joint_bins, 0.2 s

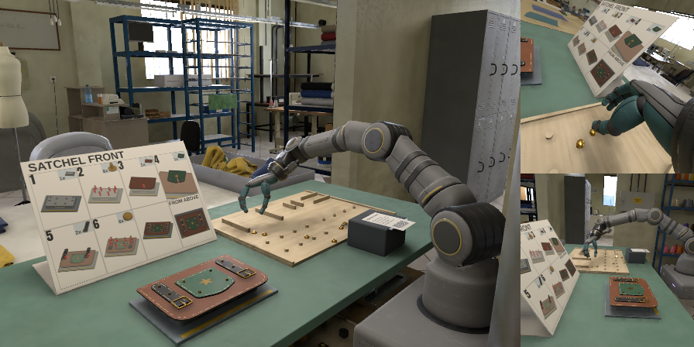R joints 21 53 15 57 38 66 -59, 614 21 81, -19 37 -91, 77 63 9, 31, tips 13 17 104, 18 61 105, 3 61 105. Torso joints 505. Base. Camera -171 746 450, 70 -67 -24, -69 -72 -1

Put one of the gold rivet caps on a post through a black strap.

130 119 130 142 121 120 102 101 128 128 128 128 128 128 128 128 128 128 128 128 128
